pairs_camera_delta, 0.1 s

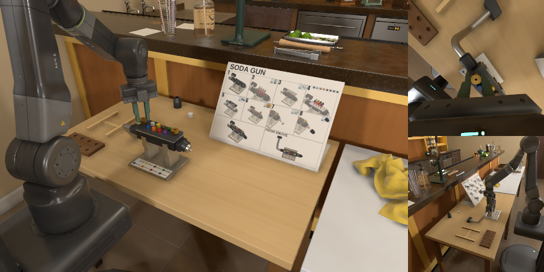R -207 -62 1000, 2 84 54, 90 -25 37, 23. Base. Camera 1416, -2 -84 -54

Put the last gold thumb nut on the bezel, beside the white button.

position x=+0 y=+1 z=+1 rotation rx=+0.2 ry=+4.6 rz=+3.0 grip=-22 | base forward=+0 left=+0 turn_left=+0.0
